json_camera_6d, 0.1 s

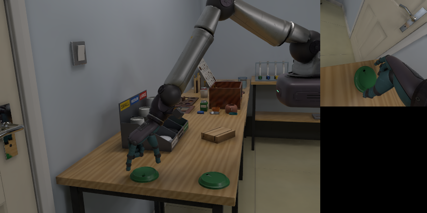R -54 182 928, 5 97 22, -89 14 -44, 61, tips 15 -5 124, 15 99 125, 6 43 74, -10 41 66, -22 40 59. Base. Camera 427, -5 -97 -22
{"arm": {"position": [-0.054, 0.182, 0.928], "rotation": [0.459, 0.177, -0.871, -0.887, 0.143, -0.438], "gripper": 0.061, "thumb": [0.015, -0.005, 0.124], "index": [0.015, 0.099, 0.125], "middle": [0.006, 0.043, 0.074], "ring": [-0.010, 0.041, 0.066], "little": [-0.022, 0.040, 0.059]}, "base": [0.000, 0.000, 0.000]}

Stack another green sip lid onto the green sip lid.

{"arm": {"position": [-0.055, 0.187, 0.928], "rotation": [0.458, 0.178, -0.871, -0.888, 0.141, -0.438], "gripper": 0.061, "thumb": [0.016, -0.005, 0.124], "index": [0.015, 0.098, 0.125], "middle": [0.006, 0.043, 0.073], "ring": [-0.010, 0.040, 0.066], "little": [-0.022, 0.039, 0.059]}, "base": [0.000, 0.000, 0.000]}
